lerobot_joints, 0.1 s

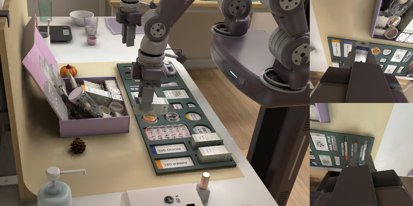R joints 13 11 35 95 0 39 -30, 417 -269 129, 0 0 -100, 30 -95 0, 22. L joints -5 28 8 108 0 33 3, 454 152 129, 5 0 -100, -5 -100 0, 34. Torso joints 631. Base. Camera 694 1006 674, -26 -81 -52, -96 25 9
{"right_j1.pos": 12.7, "right_j2.pos": 11.4, "right_j3.pos": 34.7, "right_j4.pos": 95.5, "right_j5.pos": 0.1, "right_j6.pos": 38.6, "right_j7.pos": -30.3, "right_grip.pos": 23, "left_j1.pos": -5.3, "left_j2.pos": 27.7, "left_j3.pos": 8.2, "left_j4.pos": 108.2, "left_j5.pos": -0.1, "left_j6.pos": 32.8, "left_j7.pos": 2.7, "left_grip.pos": 36, "t1.pos": 630.7, "forward.pos": 0.0, "left.pos": 0.0, "turn_left.pos": 0.0}

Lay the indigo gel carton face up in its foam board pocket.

{"right_j1.pos": 12.6, "right_j2.pos": 11.4, "right_j3.pos": 34.7, "right_j4.pos": 95.5, "right_j5.pos": 0.0, "right_j6.pos": 38.6, "right_j7.pos": -30.2, "right_grip.pos": 23, "left_j1.pos": 0.8, "left_j2.pos": 28.4, "left_j3.pos": 11.7, "left_j4.pos": 111.7, "left_j5.pos": 0.1, "left_j6.pos": 27.3, "left_j7.pos": -1.6, "left_grip.pos": 34, "t1.pos": 630.7, "forward.pos": 0.1, "left.pos": 0.1, "turn_left.pos": 0.0}
